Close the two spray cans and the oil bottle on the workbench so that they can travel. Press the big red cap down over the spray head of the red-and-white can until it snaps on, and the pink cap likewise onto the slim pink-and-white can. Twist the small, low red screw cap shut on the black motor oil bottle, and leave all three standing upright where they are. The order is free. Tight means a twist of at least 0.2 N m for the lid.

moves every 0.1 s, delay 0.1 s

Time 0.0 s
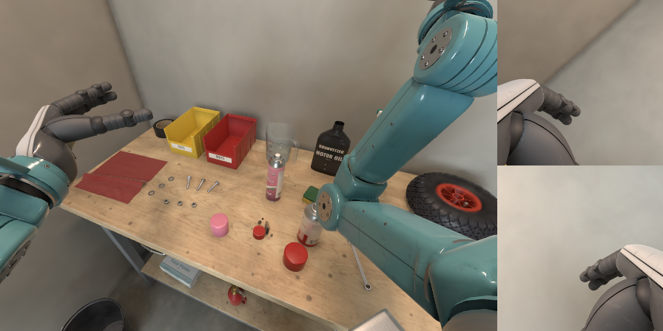C541 R563498363468484593594481529096t515488623i521606624m504606625e545584316 L451533327566493575575503434096t515512623i521394624m504394625e397590246

hold
R495506502t500501500e507507496
R488516506499499499500t500510503i500493502m500496501e512517489
R481527510498497498500t500502501i500498501m500497500e510525480
R475535513497495497500t500509502i500496501m500497500e514529474
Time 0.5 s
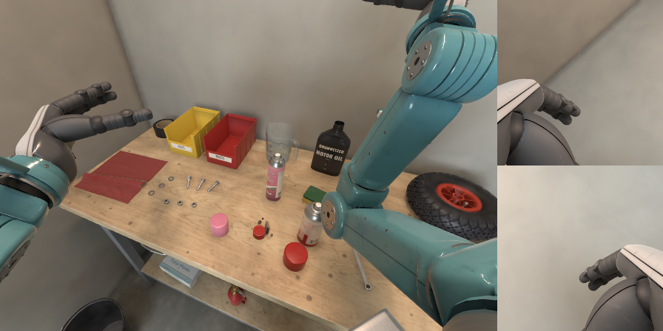C541 R560503365467486593593480530096t515492624i521602625m504605626e548587314 L451533327566493575575503434096t515512623i521394624m504394625e397590246

R471540513496494497500t500518503i500491502m500495500e511530470
R471542511495494497500t500501501i500498501m500500499e508528469
R472543508495493496500t500493498i500503499m500500499e513524470
R473544505495493495500m500501500e518522470
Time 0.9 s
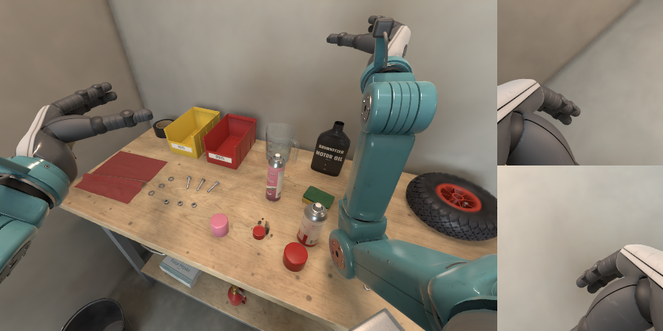C541 R547520370459493591589479539084t515501626i521598627m504601625e552599302 L451533327566493575575503434096t515512623i521394624m504394625e397590246

R475545502494492495500t500494499i500503499e514520468
R476545499494492495500e509518467
R475545495494491495500e509516466
R476545493493491495500e511513466
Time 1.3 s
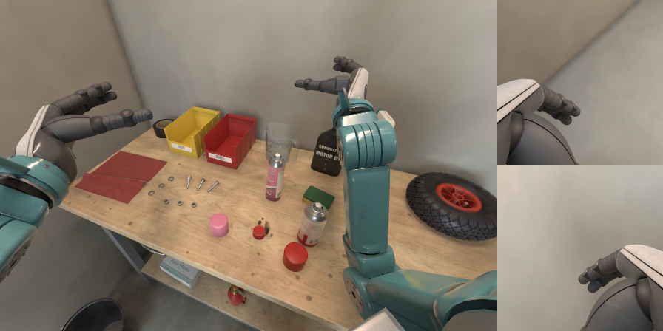C541 R536540370448504586583476551095t515492624i521602625m504602625e557608288 L451533327566493575575503434096t515512623i521394624m504394625e397590246

R478545490493491495500e512511467
R479545488493491495500e514509467
R479544486493490494500
R480543485492490494500
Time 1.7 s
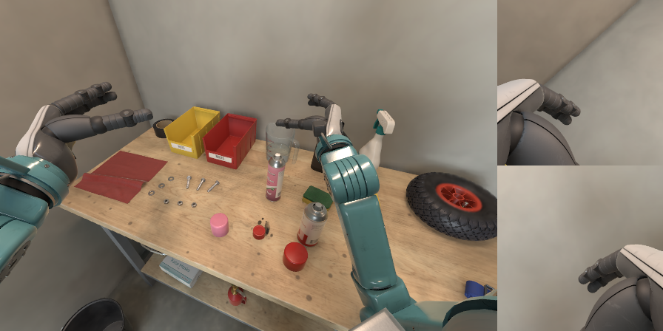C541 R526559365438516577573476564095t515492624i521602625m504602625e562613273 L451533327566493575575503434096t515512623i521394624m504394625e397590246

R481544483492490494500
R481544482492489493500
R480544482492488493500
R481543482491488493500
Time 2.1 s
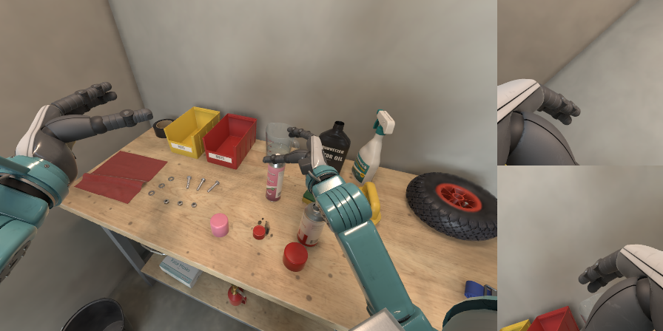C541 R517578358430530564560478577095t515492624i521602625m504602625e568614261 L451533327566493575575503434096t515512623i521394624m504394625e397590246

R481543482490488493500
R481543482490487492500
R480543483490487492500
R479543484490487492500
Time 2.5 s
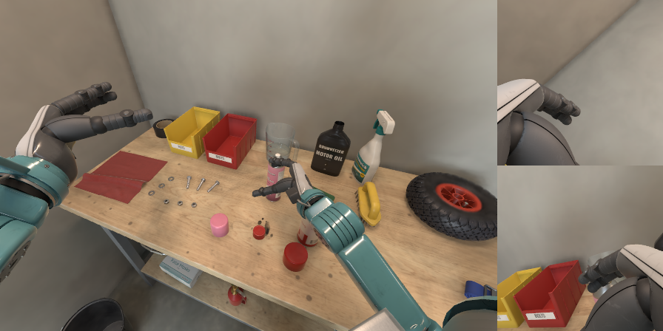C541 R509598349424546545543484589095t515492624i521602625m504602625e576613255 L451533327566493575575503434096t515512623i521394624m504394625e397590246

R478543486490487492500
R477543488490486492500e512494516
R478540491491488493500e508495520
R480536495492490494500e501498518
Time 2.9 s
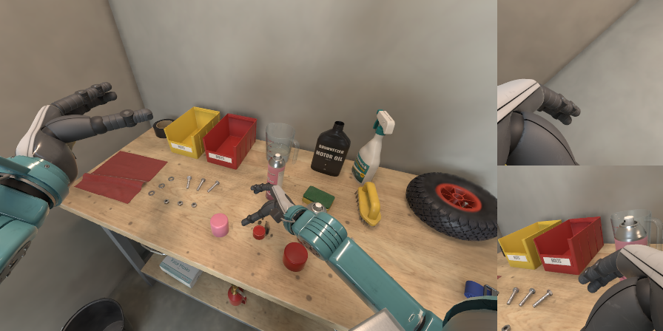C541 R498619342424561521522495597095t515492624i521602625m504602625e581610260 L451533327566493575575503434096t515512623i521394624m504394625e397590246

R483528498494492495500e496500515
R487520500496495497500e495501511
R492512501498497498500
R497505500
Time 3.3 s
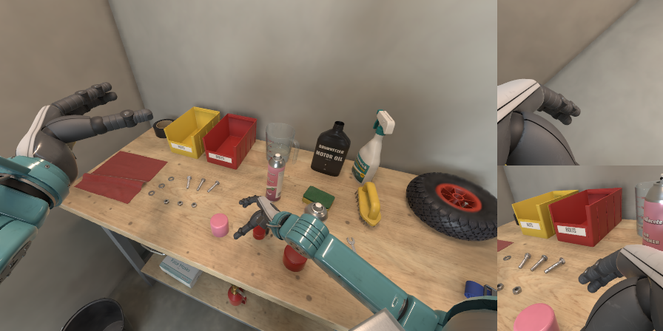C541 R492628342425566510514500599095t515492624i521602625m504602625e579610265 L451533327566493575575503434096t515512623i521394624m504394625e397590246

R500501500500500500500
hold
Ri500499500
R493504503t500505500i500494500m500495500
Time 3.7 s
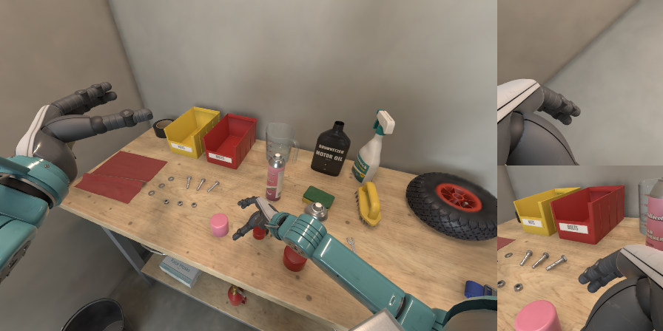C541 R492629342425566510513500599095t515492624i521602625m504602625e579610265 L451533327566493575575503434096t515512623i521394624m504394625e397590246

R483510508
R475515510t500504500i500495500
R474518509t500504500i500495500m500495500
R477518507t500505500i500495500m500495500
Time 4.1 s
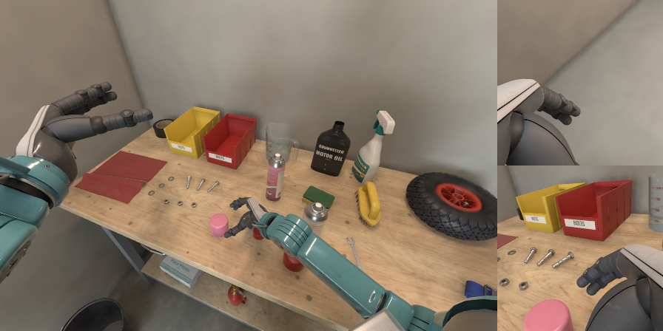C541 R484633345425566510513500599084t515497624i521595625m504597625e573612267 L451533327566493575575503434096t515512623i521394624m504394625e397590246

R481516504i500495500m500495500
R487512502t500504500i500495500m500495500
R492508501t500504500i500495500m500495500
R496504500t500504500i500495500m500495500
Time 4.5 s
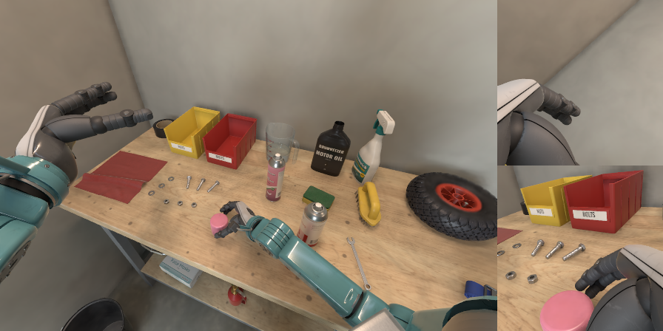C541 R477640347425566510513500599072t515502625i521589625m504590625e564614268 L451533327566493575575503434096t515512623i521394624m504394625e397590246

Rt500504500i500495500m500495500
Rt500504500i500495500m500495500
R500500500t500504500i500495500m500495500
Rt500504500i500495500m500495500
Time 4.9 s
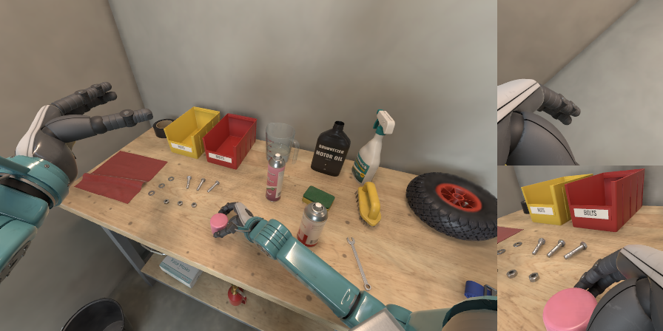C541 R477640347425566510514500599061t515507625i521582625m504584625e563614268 L451533327566493575575503434096t515512623i521394624m504394625e397590246

Rt500504500i500495500m500495500
Rt500504500i500495500m500495500
Rt500499500i500499500m500495500
Rt500499500i500501500m500495500
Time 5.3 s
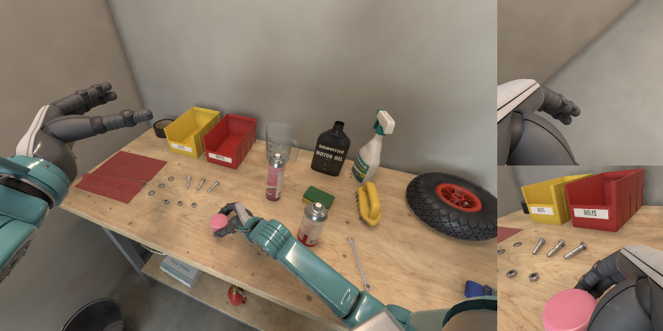C541 R477640347425566510514500599054t515510625i521578625m504578626e563614268 L451533327566493575575503434096t515512623i521394624m504394625e397590246

Rt500503500i500498500m500500499
Rt500509499i500495499m500500499
Rt500513499i500493499m500499499
Ri500493499m500497499
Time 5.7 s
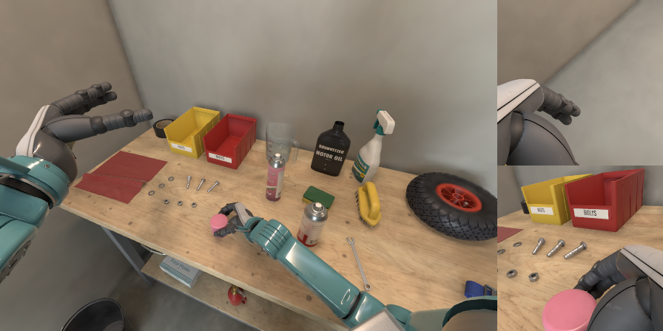C541 R477640347425566510514500599052t515511624i521577625m504578625e563614268 L451533327566493575575503434096t515512623i521394624m504394625e397590246

R503492501500501500500t501511499i500492499m500495499
R508481502500502500500
R517471504500504500500
R527464506500506500500e517496503
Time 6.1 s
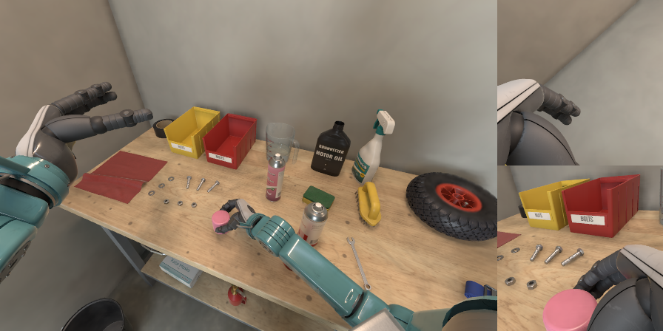C541 R479635347426566512516500599050t515512624i521576625m504577625e564614268 L451533327566493575575503434096t515512623i521394624m504394625e397590246

R534462507500507500500
R536463508500507500500
R537465509500506500500
R538465510500506500500
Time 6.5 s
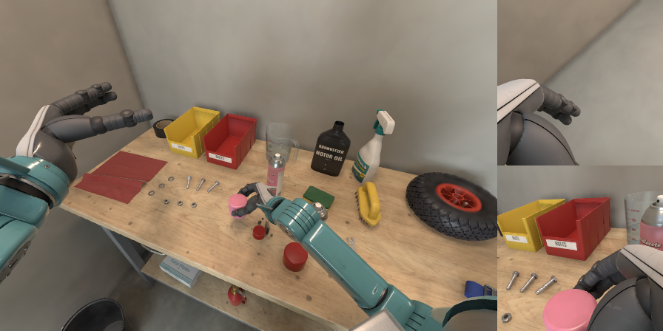C541 R493619351427566519526500597050t515512624i521576625m504577625e571612269 L451533327566493575575503434096t515512623i521394624m504394625e397590246

R539466511500506500500
R539466512500506500500e522488512
R539467514500506500500e522487514
R539468516500506500500e520486515
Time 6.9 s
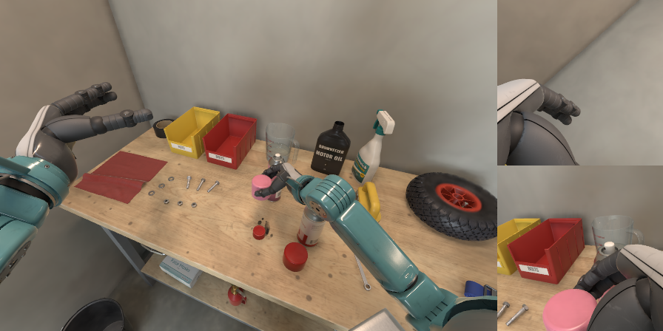C541 R510604355429566526534500594050t515512624i521576625m504577625e580608272 L451533327566493575575503434096t515512623i521394624m504394625e397590246

R538470519500507500500e518486515
R537472522500507500500
R534478525500507499500
R528484527500507499500
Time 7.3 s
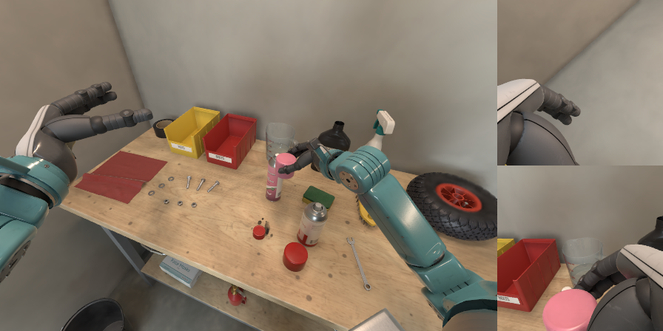C541 R526592364432566532543500590050t515512624i521576625m504577625e588602279 L451533327566493575575503434096t515512623i521394624m504394625e397590246

R520490525500506500500
R513495520500505500500
R507499513
R503500505
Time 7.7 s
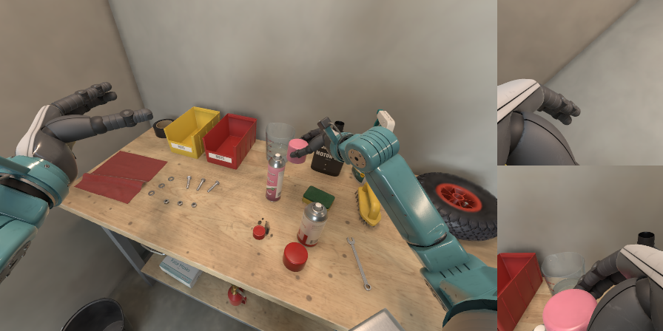C541 R535588374435566537550500587050t515512624i521576625m504577625e589599285 L451533327566493575575503434096t515512623i521394624m504394625e397590246

hold
hold
R498500501
R493500504t501518498i499488498m500494499
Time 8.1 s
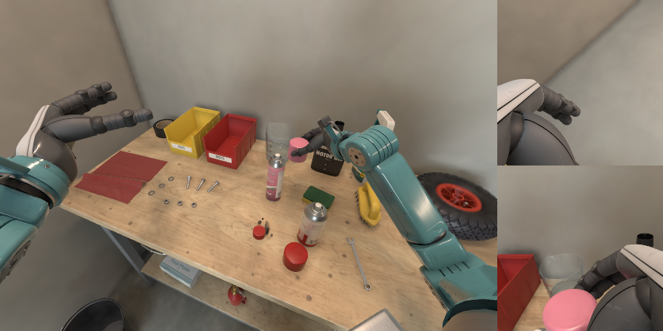C541 R535588374435566538550500587050t515512624i521576625m504577625e589599285 L451533327566493575575503434096t515512623i521394624m504394625e397590246

R488500507t502528495i499482496m500490498
R483501509t502529494i499481496
R480501510t502530494i499480496m500489498
R479503510
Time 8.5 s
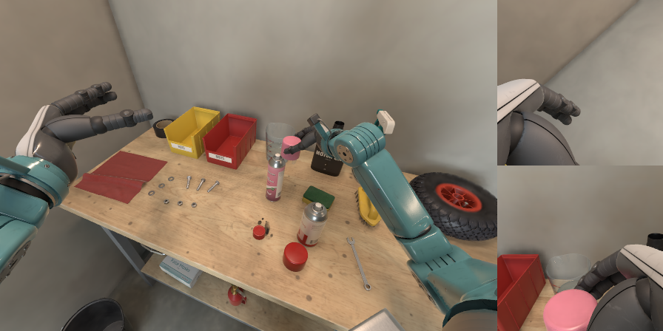C541 R528589378435566537550500587047t516514624i521575625m504575625e584599290 L451533327566493575575503434096t515512623i521394624m504394625e397590246

R481506510
R487511506
R494516503
R498516501
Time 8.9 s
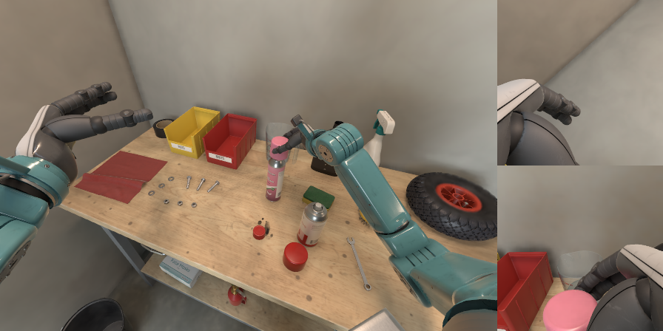C541 R523592381435566537550500587047t516513624i521574625m504575625e579600292 L451533327566493575575503434096t515512623i521394624m504394625e397590246

R500514500
R500511500
R500510500
R500509499e503501496
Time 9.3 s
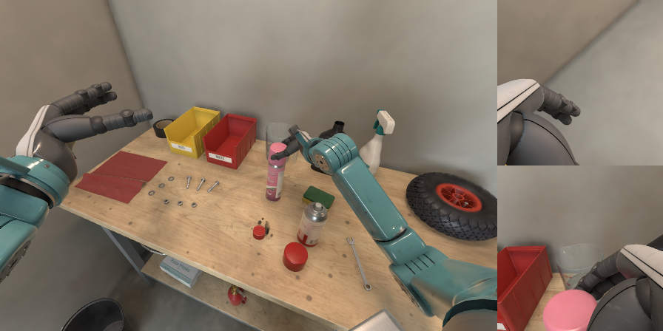C541 R522598381435566538550500587049t516512624i521575626m504576625e579602289 L451533327566493575575503434096t515512623i521394624m504394625e397590246

R500509499
R500509500t500532493
R500511500
R500513500
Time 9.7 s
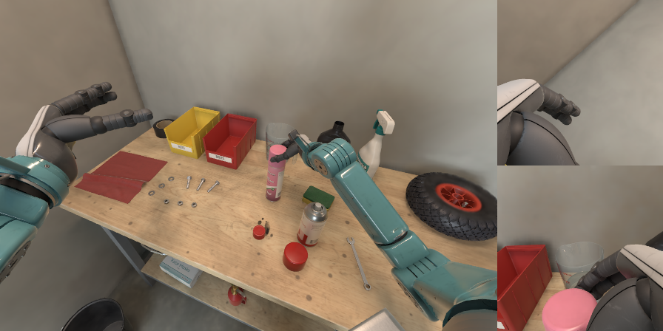C541 R522600381435565538550499587049t517512625i521575626m504576625e580603288 L451533327566493575575503434096t515512623i521394624m504394625e397590246

R500514499
R500514499
Rt500532493i499480495
hold
hold
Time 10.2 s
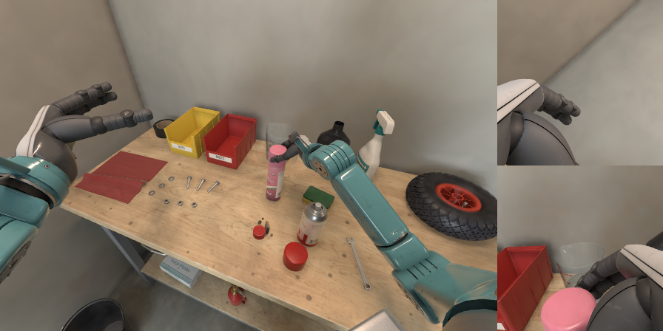C541 R522600382434565539550498587049t518512625i522576626m504576625e580603288 L451533327566493575575503434096t515512623i521394624m504394625e397590246

R500506499t499516498i499490498m500494499
R500500499t499500500i499500500m500499500
R499499500t500499500i500501500m500501500
Rt500499500i500501500m500501500
Rt500499500i500502500m500502500
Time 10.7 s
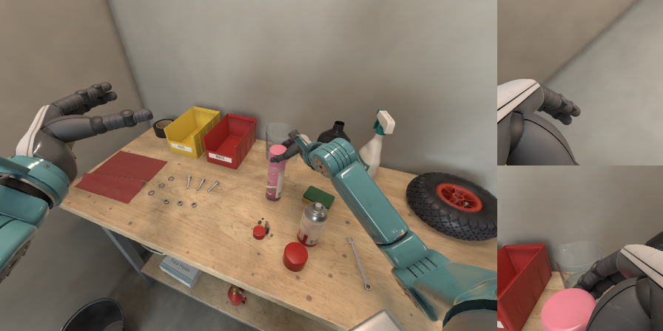C541 R522600381435566538550499587053t518510625i522577626m505577625e579602288 L451533327566493575575503434096t515512623i521394624m504394625e397590246

Rt500498500i500502500m500502500
Rt499494500i499510500m500509500
Rt498495500i499510500m500510500
Rt498498500i499507500m500507500
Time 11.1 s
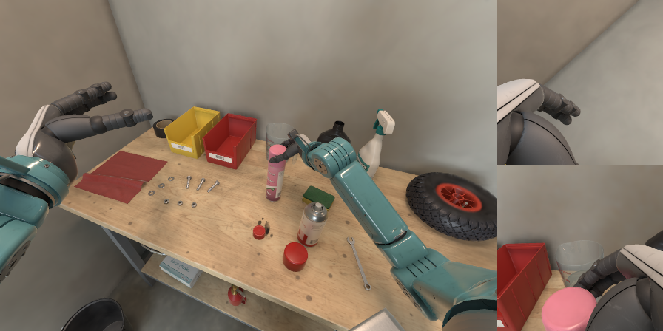C541 R522600381435566538550500587059t518507625i522581626m505581625e579603288 L451533327566493575575503434096t515512623i521394624m504394625e397590246

hold
R502499499t499497500i500503500m500504500
R509495492499499498500t499495500i500505500m500505500
R516493483498497495500
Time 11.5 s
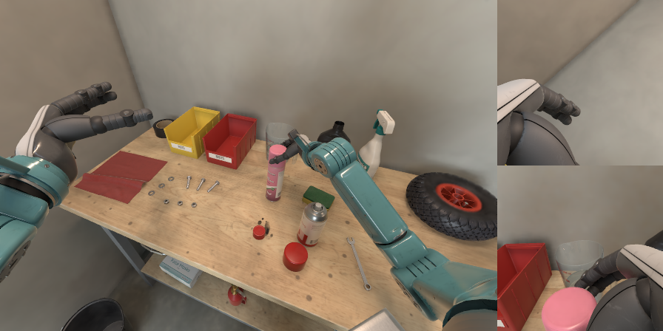C541 R522600381435566538550500587070t516504625i521589626m505589625e579602288 L451533327566493575575503434096t515512623i521394624m504394625e397590246

R520500471497494490500t500498500
R518510462496491487500e534489481
R508520458495490486500e529491480
R496526457495490485500e518496484
